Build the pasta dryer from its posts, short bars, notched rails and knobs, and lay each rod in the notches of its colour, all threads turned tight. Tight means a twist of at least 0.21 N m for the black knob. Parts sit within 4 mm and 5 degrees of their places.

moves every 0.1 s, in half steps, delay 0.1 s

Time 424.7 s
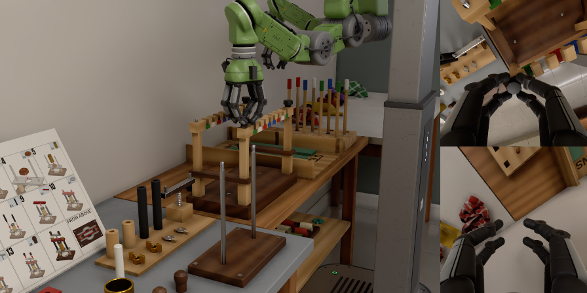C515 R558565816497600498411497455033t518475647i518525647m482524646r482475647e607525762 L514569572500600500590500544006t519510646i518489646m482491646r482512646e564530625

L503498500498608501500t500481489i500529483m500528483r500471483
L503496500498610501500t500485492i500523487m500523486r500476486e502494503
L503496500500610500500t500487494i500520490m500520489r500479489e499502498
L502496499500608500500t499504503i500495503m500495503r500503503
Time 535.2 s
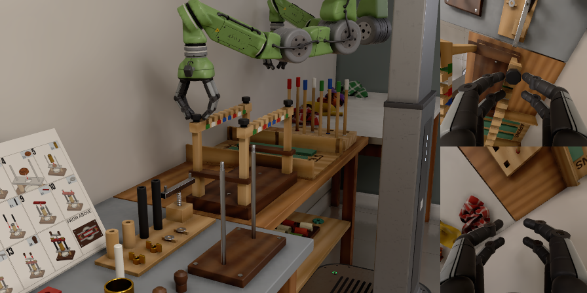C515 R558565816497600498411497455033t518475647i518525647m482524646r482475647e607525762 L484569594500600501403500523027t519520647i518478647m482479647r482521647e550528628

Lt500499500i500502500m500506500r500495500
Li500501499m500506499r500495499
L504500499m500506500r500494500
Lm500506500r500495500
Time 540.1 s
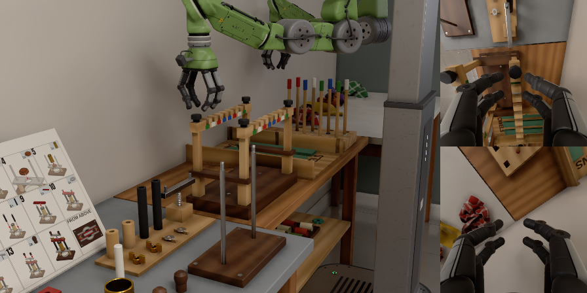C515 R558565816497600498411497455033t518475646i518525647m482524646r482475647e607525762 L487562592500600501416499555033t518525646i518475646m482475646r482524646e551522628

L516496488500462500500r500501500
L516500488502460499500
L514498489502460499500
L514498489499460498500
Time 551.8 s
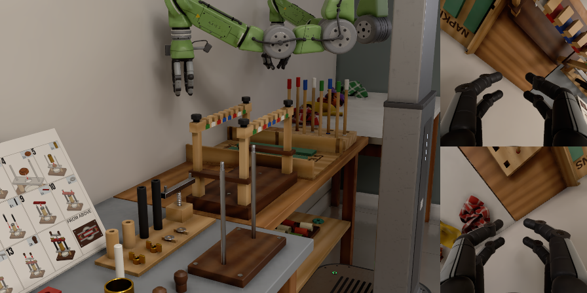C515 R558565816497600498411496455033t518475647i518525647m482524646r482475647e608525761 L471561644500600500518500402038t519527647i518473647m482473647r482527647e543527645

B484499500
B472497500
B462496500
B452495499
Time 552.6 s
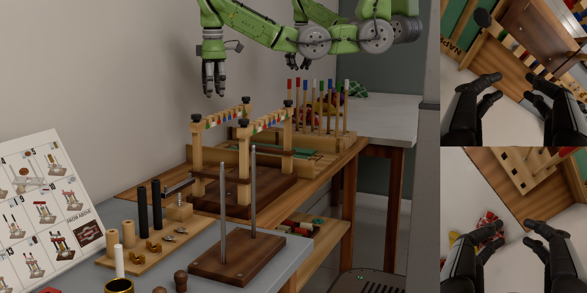C515 R585564805497600498411496455033t518475646i518525647m482524646r482475647e634525750 L498561633500600500518500402038t519527647i518473647m482473647r482527647e570527634

L501500502 B433493499
B435494499
B439494500
B444494500
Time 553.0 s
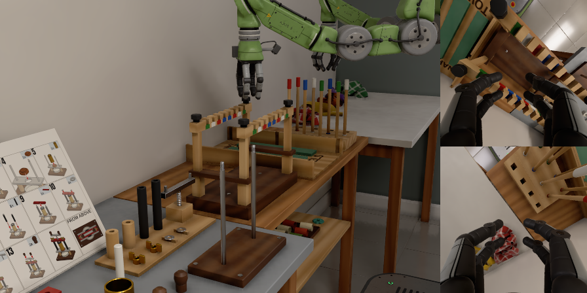C515 R611565794497600498411496455033t518475647i518525647m482524646r482475647e660525739 L524561622500600500518500402038t519527647i518473647m482473647r482527647e595527623

B452495500
B462496500
B472497500
B483498500
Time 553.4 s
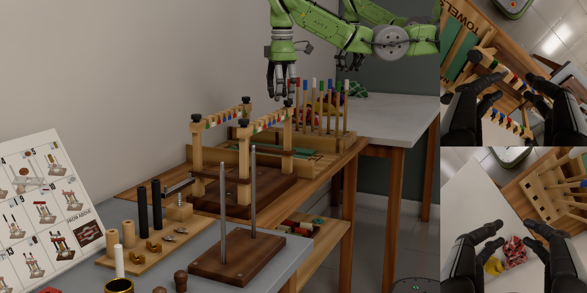C515 R631564785497600498411496455033t518475647i518525647m482524646r482475647e679525730 L543561613499600500518500402038t519527647i518473647m482473647r482527647e614527614

hold
hold
hold
hold
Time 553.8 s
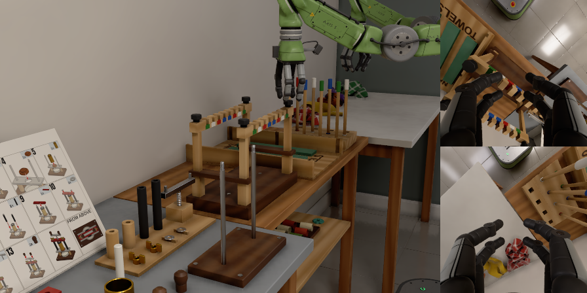C515 R634564783497600498411496455033t518475646i518525647m482524646r482475647e683525729 L547561612500600500518500402038t519527647i518473647m482473647r482527647e618527613

hold
hold
hold
hold
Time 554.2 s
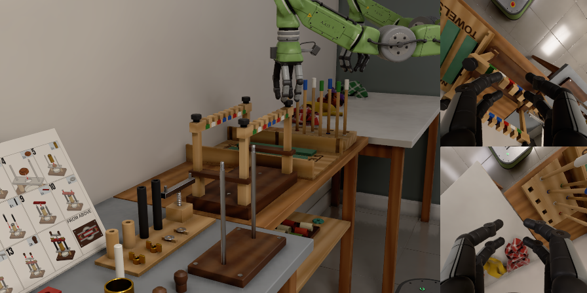C515 R634565784497600498411497455033t518475646i518525647m482524646r482475647e683525728 L546561612500600500518500402038t519527647i518473647m482473647r482527647e619527613

hold
L500494516498496501500
L498488532498494501500
R504498499e498502501 L497482551500492503500e498482520
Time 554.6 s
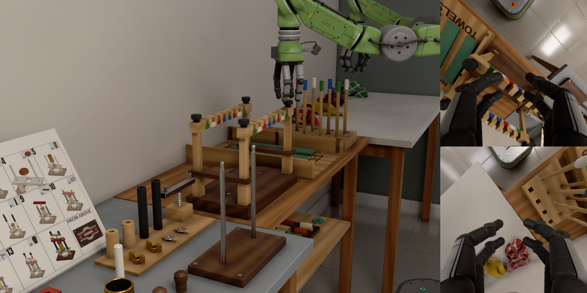C515 R634565784497600498411497455033t518475647i518525647m482524646r482475647e683525729 L546561613500600500519500402038t519527647i518473647m482473647r482527647e619527613

Re498500501 L496480562500492503500
L496484569500498500500
L496494569500504497500
L498500558502508499500
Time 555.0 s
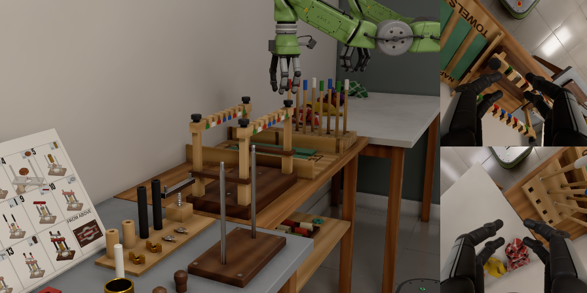C515 R634565784497600498411496455033t518475646i518525647m482524646r482475647e683525728 L545558625499600499523499403038t519527647i518473647m482473647r482527647e617523618

L500504541502508499500
L503512520
L504518505
L504514499
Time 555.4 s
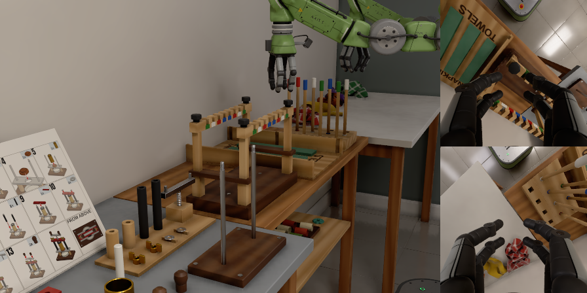C515 R634565784497600498411497455033t518475646i518525647m482524646r482475647e683525728 L544559635500600499518499402038t519527647i518473647m482473647r482527647e616523621

L503504498
hold
hold
hold
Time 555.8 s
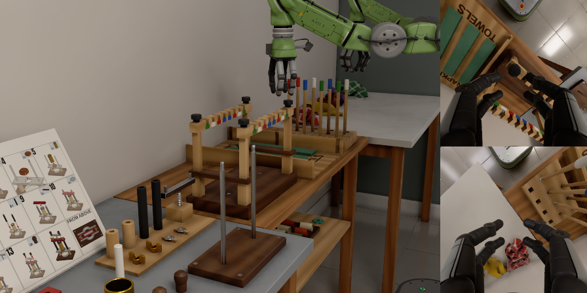C515 R634565784497600498411496455033t518475646i518525647m482524646r482475647e683525728 L545561635500600499518499402038t519527647i518473647m482473647r482527647e616525621

hold
L502498499
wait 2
L503510498502500499500t500499500i500501500m500501500
L503522498r500499500
L503526498t500496499i500506498m500507498r500494498
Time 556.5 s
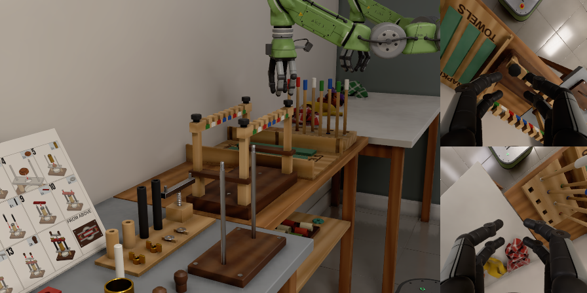C515 R634565784497600498411496455033t518475647i518525647m482524646r482475647e683525728 L545562635500600500518500402038t519527647i518473647m482473647r482527647e616526621

L503524498t500499500i500502500m500502500r500498500e503514500
L503522498t500497499i500505499m500505499r500495499e504510499
L503520498t500501501i500499501m500498501r500502501e503508500
L503512498501502502500e502504499
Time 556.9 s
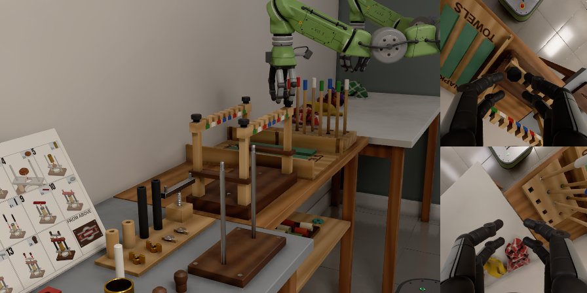C515 R634565784497600498411497455033t518475646i518525647m482524646r482475647e683525728 L545567635501600500518500402032t519524646i518477646m482477646r482523646e617529621

L502504499e500498500
L502500499m500499500e498494501
Li500499500
hold
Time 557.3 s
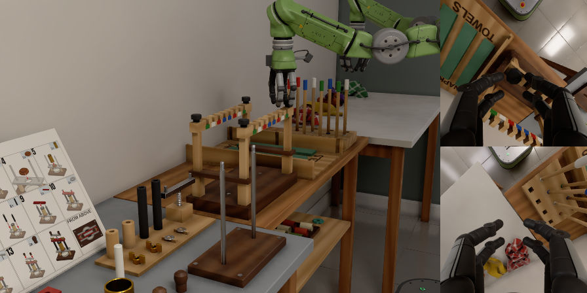C515 R634565784497600498411496455033t518475646i518525647m482524646r482475647e683524728 L545569634500600501517501402034t519525647i518476647m482475647r482525647e617529621

hold
hold
L503500498t500499500r500499500
Lt500496500i500503500m500503500r500497500
Lt500494500i500505500m500505500r500495500
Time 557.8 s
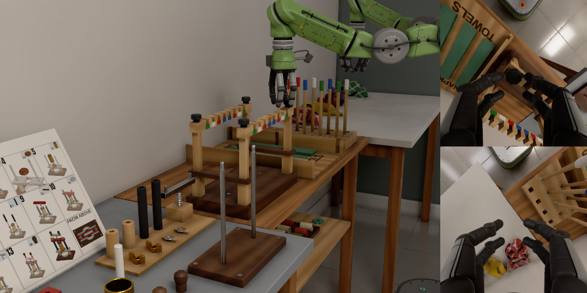C515 R634565784497600498411496455033t518475646i518525647m482524646r482475647e683524728 L545569634500600501517501402034t519525647i518475647m482475647r482525647e618529621

Lt500494500i500505500m500505500r500495500
Lt500494500i500505500m500505500r500495500
Lt500499500i500501500m500505500r500495500
Lm500505500r500495500
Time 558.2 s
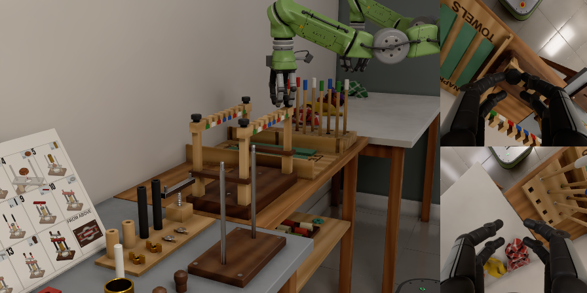C515 R634565784497600498411496455033t518475646i518525647m482524646r482475647e683524728 L545569634500600501517501402024t519519648i518479647m482481647r482519647e618529620

Lm500505500r500495500
Lt500499499m500505500r500495500
Lm500505500r500495500
Lm500505500r500495500
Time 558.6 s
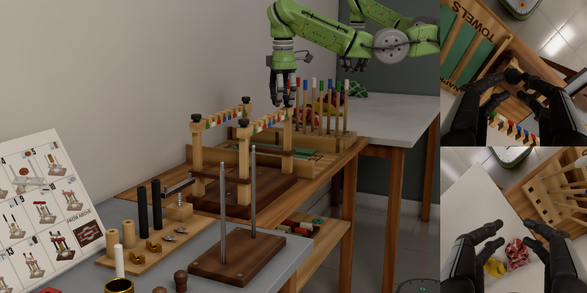C515 R634565784497600498411496455033t518475647i518525647m482524646r482475647e683524728 L545569634500600501517501402025t519520647i518479647m482487647r482513647e618529621

L504498499m500506500r500494500
Lm500506500r500494500
Li500502499m500501499r500499499e498488501
Lt500487495i500519493m500516491r500484491
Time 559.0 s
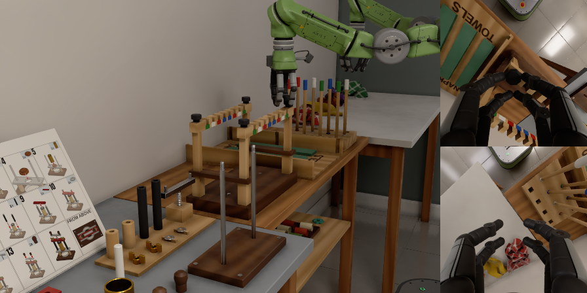C515 R634565784497600498411497455033t518475647i518525647m482524646r482475647e683524728 L545569634500600501517501402025t519520647i518479647m482493647r482507647e618529620

L502498499t500476489i500534483m500530480r500470480
Lt500469483i500542474m500538471r500462471
Li500541475m500537472r500463472
L502496499500504500500
L501496502500510500500m500536473
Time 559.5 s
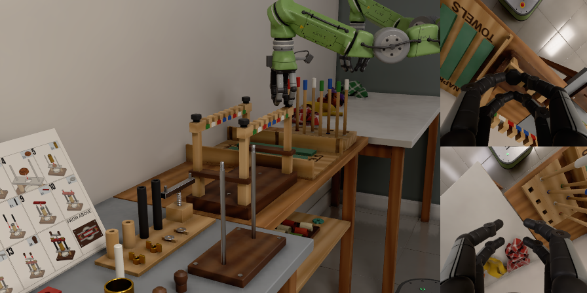C515 R634565784497600498411497455033t518475646i518525647m482524646r482475647e683524728 L545570634500600501517501402020t519517646i518481646m482495645r482505645e618529620

L502496503500520500500
L504498505500530500500
L502498506500532500500
L502496506500530500500
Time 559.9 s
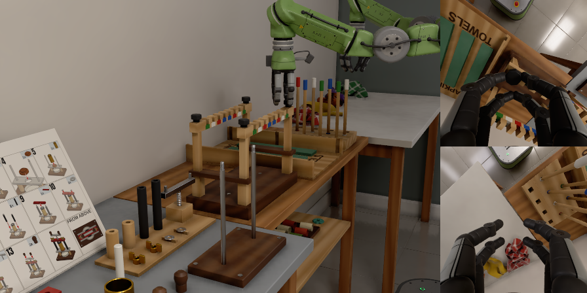C515 R634565784497600498411497455033t518475646i518525647m482524646r482475647e683524728 L545570635500600501501501400020t520517646i518481646m482495645r482505645e618528621

L502496503500520500500
hold
hold
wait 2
L504496502500518500500
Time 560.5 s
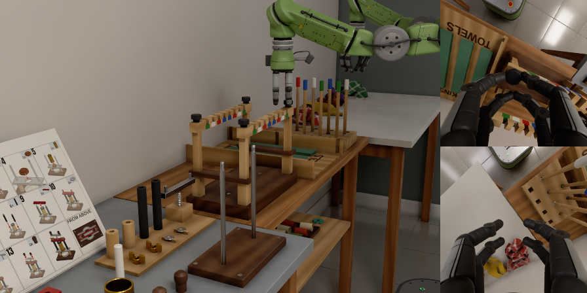C515 R634565784497600498411497455033t518475647i518525647m482524646r482475647e683524728 L545569635500600501490501400020t520517646i518481646m482495645r482505645e618527621

L505496503500532500500
L505498503500524500500
L503498500500510500500i501541476
Li501541476
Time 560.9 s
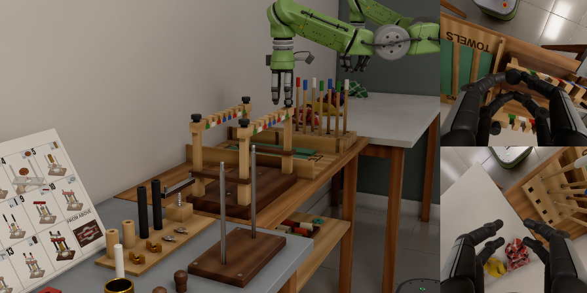C515 R634565784497600498411497455033t518475646i518525647m482524646r482475647e683524728 L545570636500600501477501403020t520517646i518481646m482495645r482505645e619527621

L502496499i502541476
L503496500500504500500i502541476
L504498502500518500500i502541476
L505498503500530500500i502541476
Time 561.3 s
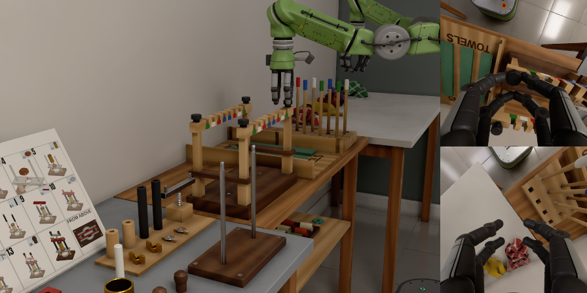C515 R634565784497600498411497455033t518475647i518525647m482524646r482475647e683524728 L545569636500600501474501403020t520517646i518482646m482495645r482505645e618527621

L504498502500524500500i502541476
Lt498471485i502541476
Li502540476
Li502540476
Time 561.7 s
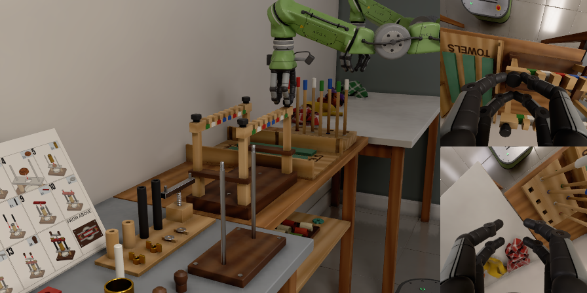C515 R634565784497600498411496455033t518475647i518525647m482524646r482475647e683524728 L546569637500600501462501408018t519517645i518482646m482495645r482505645e619526621

Lt499478489i502532484m500529481r500471481
Lt500492497i501512496m500511495r500489495
Lt500501500i500500501m500499500r500501500
Lt500501500i500499500
L502498499t500501500i500499500m500499500r500501500
Lt500502499i500499499m500499499r500501499
Lt500506500i500495500m500493500r500507500
Lt500508501i500492500m500485501r500515501
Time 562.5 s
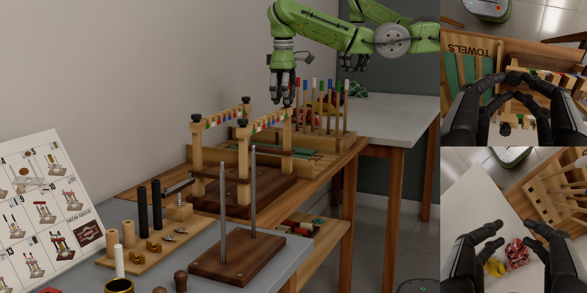C515 R634565784497600498411496455033t518475646i518525647m482524646r482475647e683524728 L546569637500600501462501408026t519520646i518479646m482492645r482508645e619526621

Lt499506501m500485501r500515501
Lt499501500i500498500
Lt500498500i500502500
Lt500498500i500503500
